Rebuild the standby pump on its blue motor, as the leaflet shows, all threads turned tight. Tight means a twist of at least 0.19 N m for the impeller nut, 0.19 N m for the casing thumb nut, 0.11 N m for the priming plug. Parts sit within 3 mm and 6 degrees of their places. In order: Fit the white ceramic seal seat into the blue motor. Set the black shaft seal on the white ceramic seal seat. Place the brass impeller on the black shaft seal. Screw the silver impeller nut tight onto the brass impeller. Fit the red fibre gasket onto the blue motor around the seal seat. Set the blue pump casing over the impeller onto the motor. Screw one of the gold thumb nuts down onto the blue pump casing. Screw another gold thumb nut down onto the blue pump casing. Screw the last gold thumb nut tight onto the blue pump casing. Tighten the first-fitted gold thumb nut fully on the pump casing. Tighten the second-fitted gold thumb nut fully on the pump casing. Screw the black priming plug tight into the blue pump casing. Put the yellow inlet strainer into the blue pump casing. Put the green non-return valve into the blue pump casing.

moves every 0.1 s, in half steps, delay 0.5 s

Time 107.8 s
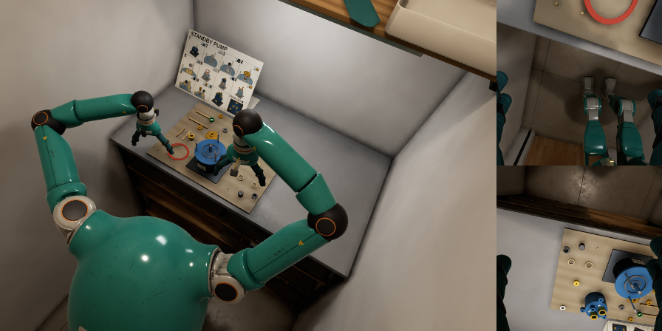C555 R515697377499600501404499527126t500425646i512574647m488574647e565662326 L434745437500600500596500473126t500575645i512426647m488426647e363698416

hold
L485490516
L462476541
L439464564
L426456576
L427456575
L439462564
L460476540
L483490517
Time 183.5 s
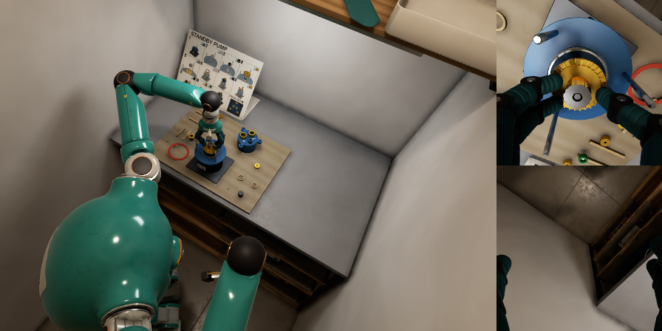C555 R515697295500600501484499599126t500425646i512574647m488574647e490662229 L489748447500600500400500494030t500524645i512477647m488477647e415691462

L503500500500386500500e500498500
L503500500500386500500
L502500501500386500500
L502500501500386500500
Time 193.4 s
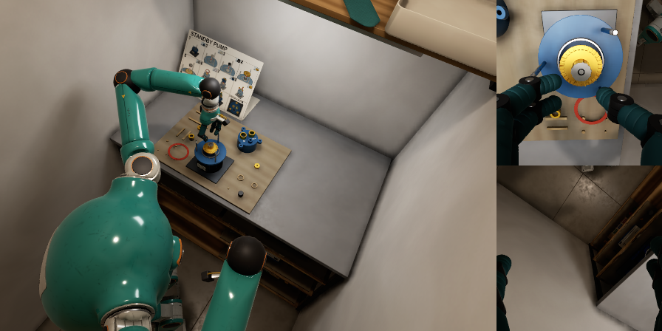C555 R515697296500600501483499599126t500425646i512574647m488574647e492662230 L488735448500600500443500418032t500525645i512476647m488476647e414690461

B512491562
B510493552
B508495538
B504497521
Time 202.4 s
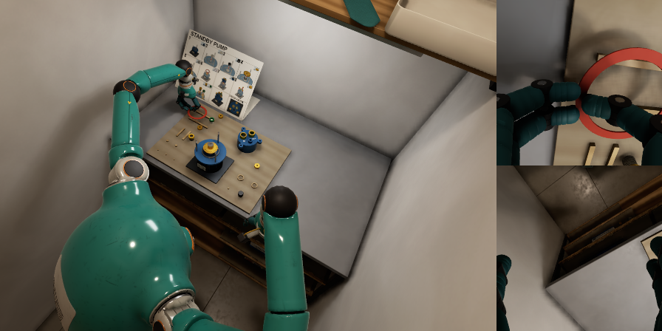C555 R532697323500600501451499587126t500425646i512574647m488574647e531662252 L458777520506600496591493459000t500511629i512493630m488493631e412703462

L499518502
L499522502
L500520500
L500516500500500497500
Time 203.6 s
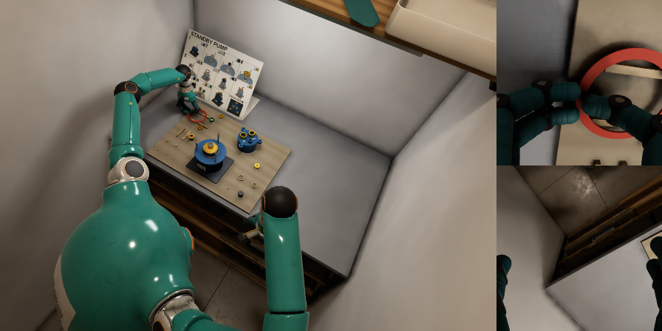C555 R532697323500600501451499587126t500425646i512574647m488574647e532662252 L458783520506600497591493459000t500511629i512493630m488493631e412705463

Lt500503500i500497500m500497500
Lt500505500i500495500m500495500
Lt500509500i500491500m500490500
Lt500511501i500491500m500490500
Lt500509500i500493500
Lt500502500
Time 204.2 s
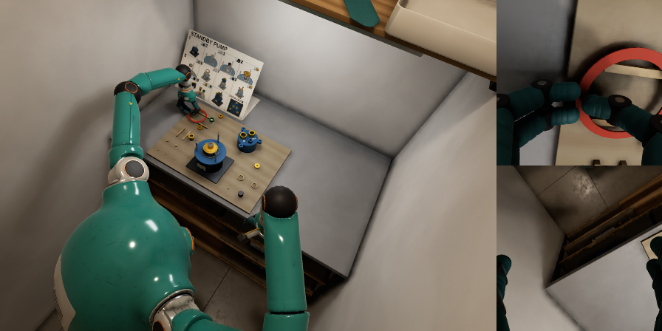C555 R532697323500600501451499587126t500425646i512574647m488574647e532662252 L458782520506600497591493459002t500511630i512492630m488493631e412705463

Lt500498499
hold
Lt500498500
L500496500
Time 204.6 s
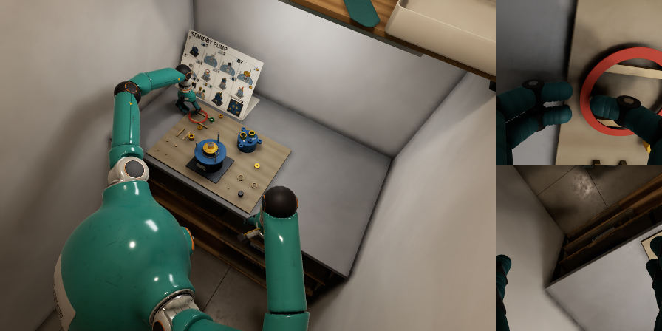C555 R532697323500600501451499587126t500425646i512574647m488574647e532662252 L458782520506600497591493459021t500521630i512484630m488483630e412705463

L500486500
L500476500
L500470500
L500476500
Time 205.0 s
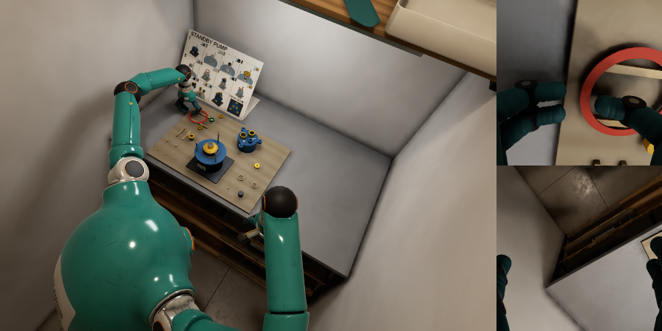C555 R532697323500600501451499587126t500425646i512574647m488574647e532662252 L458782520506600497591493459023t500521629i512481631m488481631e412705463

L500488500
hold
hold
hold
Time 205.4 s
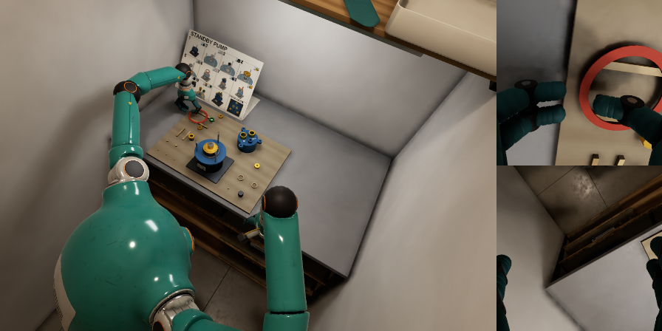C555 R532697323500600501451499587126t500425646i512574647m488574647e532662252 L458779520506600497591493459022t500520630i512481631m488481631e411703462

Lt500506506i500493506m500494506
Lt500521515i500477515m500477515
Lt500539517i500457517m500458517
Lt500544510i500453509m500453509
hold
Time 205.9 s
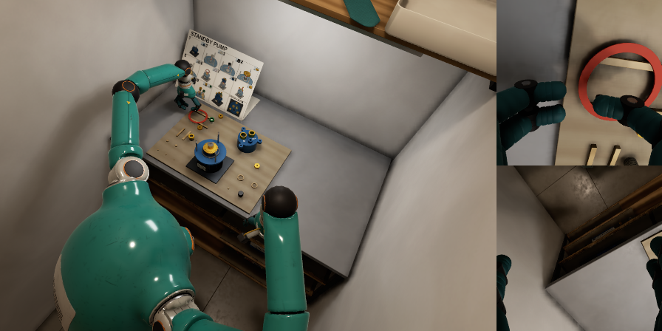C555 R532697323500600501451499587126t500425646i512574647m488574647e532662252 L458776520507600497591493459022t500520630i512481631m488481631e411703462

Lt500520498i500484498m500483498
Lt500509498
hold
L501500498500508500500t500496500i500504500m500504500
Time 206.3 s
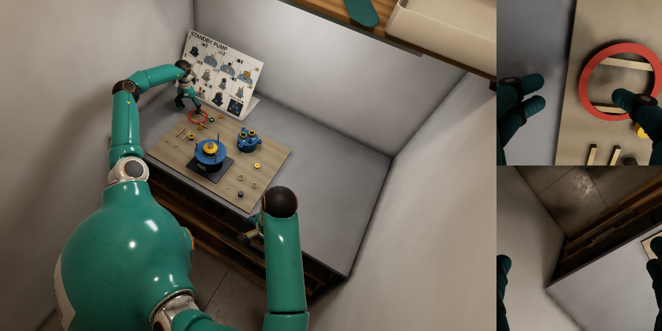C555 R532697323500600501451499587126t500425646i512574647m488574647e532662252 L458776520506600497591493459096t500555648i512442649m488443649e411703462

L509492495504546501500t500488500i500512500m500512500
L519486492507588501500t500488500
L524482489510608500500i500506500e507492501
L524482489509612502500t500499500i500500501m500500501e508490499
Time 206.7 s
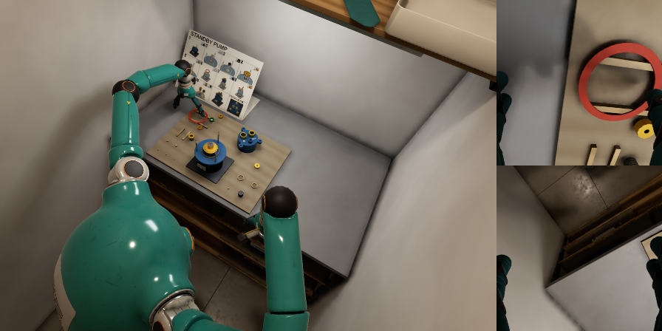C555 R532697323500600501451499587126t500425646i512574647m488574647e532662252 L458777520506600497591493459126t500575646i512426647m488426647e411703462

L523480488509612502500t500503500i500502500m500502500
L523482488506612502500t500500499m500503500
L522482489505612504500t500497499m500503499
L523484490505604504500t500498500i500499500m500499500
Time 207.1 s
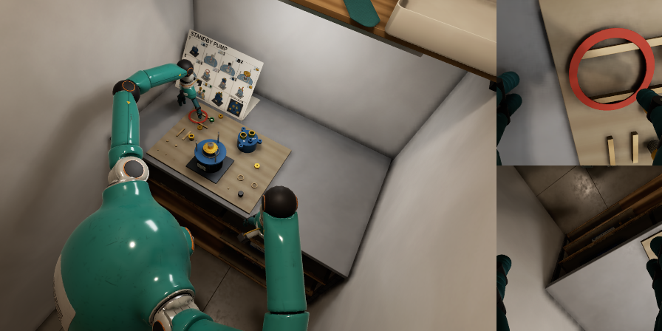C555 R532697323500600501451499587126t500425646i512574647m488574647e532662252 L461774519504600498557496418107t500562646i512438647m488437647e412702462

L515490494503566503500t500495501i500503500m500502500
L504496498500526500500t500500501i500500499m500501500
L500500500500504500500t500496500i500503500m500505500
Lt500502500i500499500m500499500
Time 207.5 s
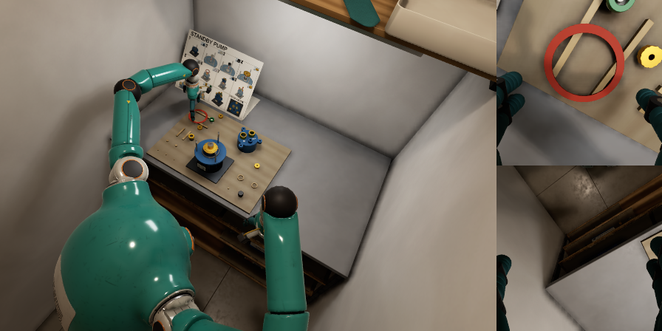C555 R532697323500600501451499587126t500425646i512574647m488574647e531662252 L466770516502600500478500403105t500562645i512440647m488440647e414701462

Lt500501499m500499500
hold
Lt500503500i500498500m500498500
Lt500507501i500494501m500494501
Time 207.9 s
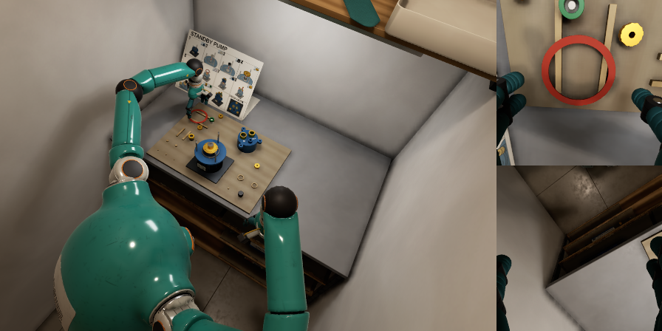C555 R532697323500600501451499587126t500425646i512574647m488574647e532662252 L468769516501600501450501414102t500560646i512441647m488441647e414701462

Lt500511501i500489500m500492501
Lt500510500i500493501m500490500
Li500495500m500495500
Lt500503499i500496499m500494499
Lt500503499i500496499
Lt500502499
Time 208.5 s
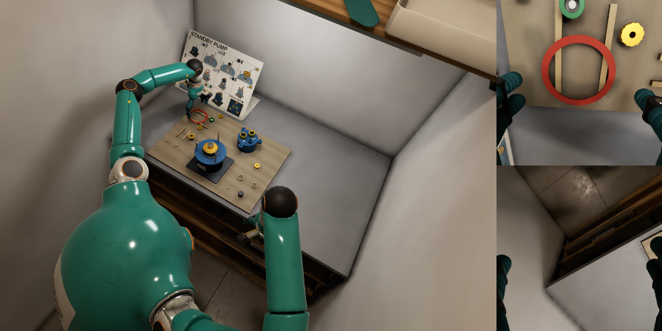C555 R532697323500600501451499587126t500425646i512574647m488574647e532662252 L468769516501600501450501413112t500565646i512436647m488436647e414701463

L500500500500498500500t500496500i500504500m500504500
L496500502500482500500t500487500i500512500m500512500
L492502504500464500500t500487500i500512500
L491502505498456499500t500490499i500510499m500510499
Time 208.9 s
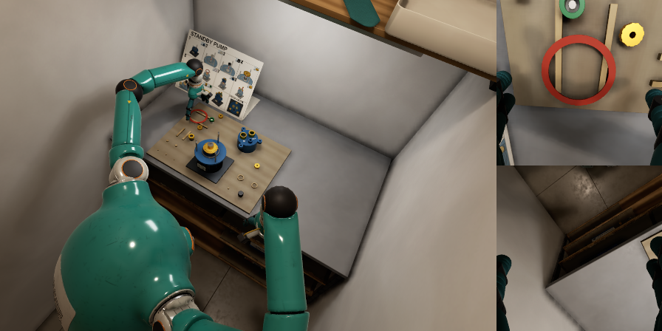C555 R532697323500600501451499587126t500425646i512574647m488574647e532662252 L468769516501600501450501413126t500574646i512428647m488427647e414701463

L492502504498456499500t500493500i500511500m500511500
L492502504500456500500t500495500i500511500m500511500
L492504504499456502500t500495500i500512500m500512500
L492504504499456502500t500494500i500511498m500511499
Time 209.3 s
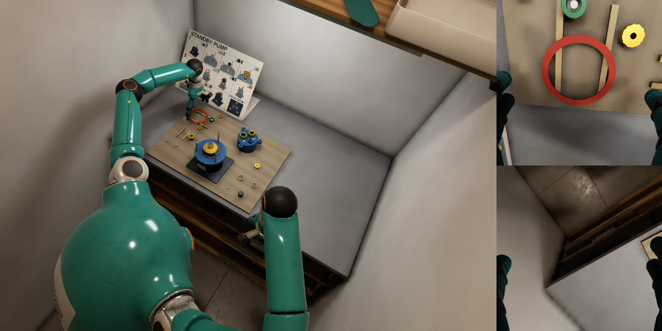C555 R532697323500600501451499587126t500425646i512574647m488574647e532662252 L467769516500600501458501409115t500567646i512435647m488434647e414701462

L492502504500456500500t500493500i500512493m500512494
L492502504500456500500t500492500i500513488m500512489
L492502504498456499500t500491499i500512486m500513485
L492504504498456499500t500491495i500511490m500511489
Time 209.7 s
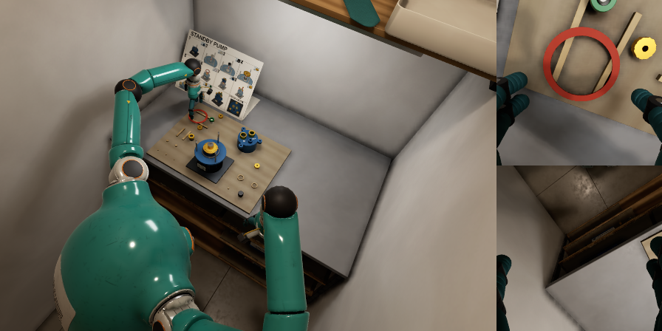C555 R532697323500600501451499587126t500425646i512574647m488574647e532662252 L466769517501600501490501401093t500557646i512448647m488447647e414702462

L491502505500454500500t500491492i500510495m500510494e500496500
L491502505500454500500t500491488i500510498m500510498e498494499
L493502505500456500500t500488488i500505500m500511500e500498500
L492504504499456502500t500490492i500505500m500505500e501496498
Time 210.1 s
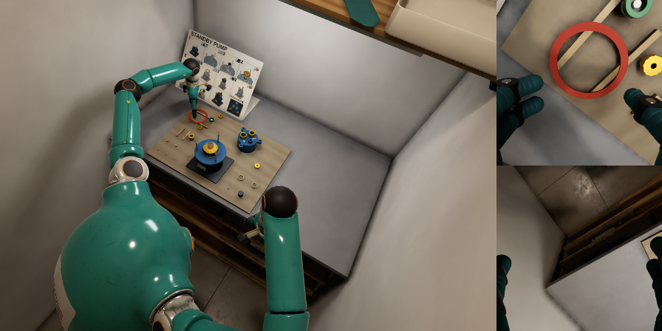C555 R532697323500600501451499587126t500425646i512574647m488574647e531662252 L464770517500600501523500403068t500549646i512464638m488463639e413702462

L492506504499456502500t500492496i500505500m500505500
L493502505500456500500t500494499m500502500
L492502504500456500500t500495500
L491502505500456500500t500493500
